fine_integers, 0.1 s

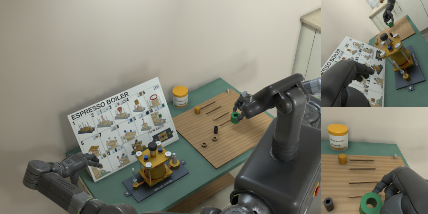R 339 -476 90, 32 28 -91, 66 -76 0, 22, tips 15 21 124, 15 72 126, 7 45 63, -10 42 56, -22 42 51. L 595 193 209, -3 -28 -96, 10 95 -28, 96, tips 15 12 123, 21 -106 124, 4 -106 125, -13 -107 122, -28 -104 102. Base. Camera -147 727 1281, 45 -60 -66, -83 -56 -6
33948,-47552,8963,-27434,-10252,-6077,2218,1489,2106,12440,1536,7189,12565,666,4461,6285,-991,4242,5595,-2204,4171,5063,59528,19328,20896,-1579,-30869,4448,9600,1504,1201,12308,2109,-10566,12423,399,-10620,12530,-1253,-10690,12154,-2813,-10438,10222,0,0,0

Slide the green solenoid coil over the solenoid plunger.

35825,-42401,9839,-27372,-10317,-6077,717,1604,3642,12144,1709,5665,12246,667,4463,6276,-1001,4260,5582,-2176,4171,5053,59537,19307,20875,-1582,-30864,4455,9600,1504,1201,12308,2108,-10565,12424,399,-10619,12530,-1253,-10691,12154,-2813,-10436,10223,-2,-1,-2
